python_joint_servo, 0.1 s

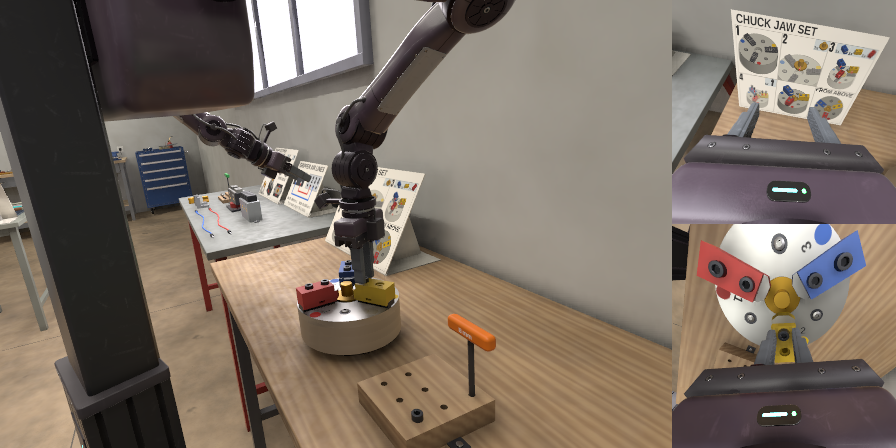R joints 80 19 -127 104 -52 -18 -113, 334 -75 922, 0 0 -100, 97 25 0, 22. L joints 87 82 -132 106 11 -14 -95, 540 374 1060, 81 -15 -57, -18 -98 0, 70. Torso joints 935. Base. Camera -198 -628 1232, 63 73 -26, 74 -67 -10
right.servo_j([1.400, 0.333, -2.218, 1.807, -0.910, -0.314, -1.970])
right.gripper.move(0.022)
left.servo_j([1.514, 1.431, -2.306, 1.855, 0.192, -0.253, -1.655])
left.gripper.move(0.070)
torso.move(0.935)
base.move(0.000, 0.000, 0.000)

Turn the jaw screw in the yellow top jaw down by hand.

right.servo_j([1.404, 0.331, -2.219, 1.807, -0.911, -0.310, -2.063])
right.gripper.move(0.008)
left.servo_j([1.516, 1.433, -2.305, 1.856, 0.190, -0.252, -1.656])
